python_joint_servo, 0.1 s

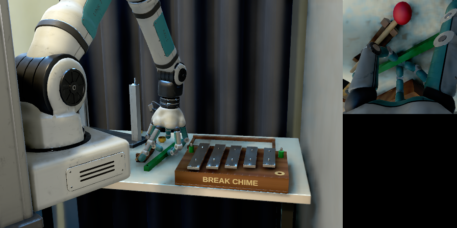R joints -20 38 107 9 37 76, 533 200 12, -5 8 -100, 45 -89 -10, 24, tips 0 -20 133, 112 -36 130, 12 16 133, -12 16 133, -111 -36 131. Torso joints 628. Base. Camera -286 -704 448, 66 71 -25, 73 -69 -2
arm.servo_j([-0.352, 0.661, 1.861, 0.161, 0.637, 1.323])
arm.gripper.move(0.024)
arm.move_thumb(0.000, -0.020, 0.133)
arm.move_index(0.112, -0.036, 0.130)
arm.move_middle(0.012, 0.016, 0.133)
arm.move_ring(-0.012, 0.016, 0.133)
arm.move_little(-0.111, -0.036, 0.131)
torso.move(0.628)
base.move(0.000, 0.000, 0.000)

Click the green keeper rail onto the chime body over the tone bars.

arm.servo_j([-0.354, 0.677, 1.861, 0.163, 0.617, 1.326])
arm.move_index(0.113, -0.037, 0.129)
arm.move_middle(0.012, 0.017, 0.133)
arm.move_ring(-0.012, 0.017, 0.133)
arm.move_little(-0.114, -0.037, 0.128)
